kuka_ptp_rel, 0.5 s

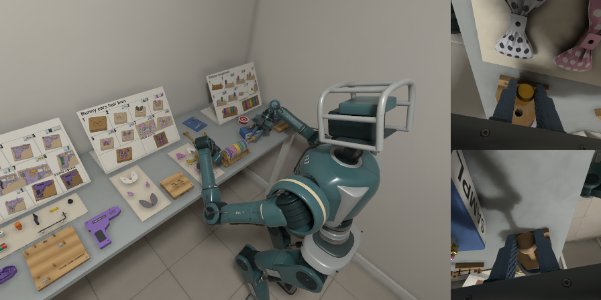R joints 42 35 -23 84 -101 99 115, 513 -212 51, 0 58 -81, -100 -1 0, 25. L joints 44 18 -32 85 -115 96 129, 516 70 35, 0 -53 -85, 100 0 0, 24. Torso joints 325. Base. Camera -55 721 894, 47 -58 -67, -70 -70 11

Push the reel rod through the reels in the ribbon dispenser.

R: PTP_REL {A1 0.43, A2 -3.44, A3 -2.63, A4 2.45, A5 -2.01, A6 -2.00, A7 4.59}
R: GRIP(16.7)
L: GRIP(18.5)
